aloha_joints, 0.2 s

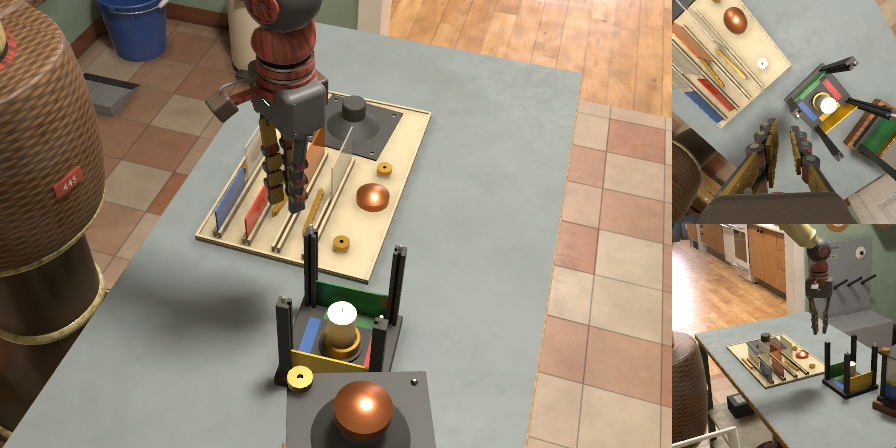R joints -1 19 26 90 -1 44 -61, 620 4 232, 1 -1 -100, 88 -47 1, 17. Torso joints 325. Base. Camera 977 -569 881, -31 62 -72, 88 47 2
[-0.010, 0.333, 0.452, 1.573, -0.016, 0.768, -1.060, 0.13, 0.325, 0.000, 0.000, 0.000]

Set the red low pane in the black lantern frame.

[-0.075, 0.272, 0.494, 1.664, -0.016, 0.705, -1.135, 0.13, 0.325, 0.000, 0.000, 0.000]
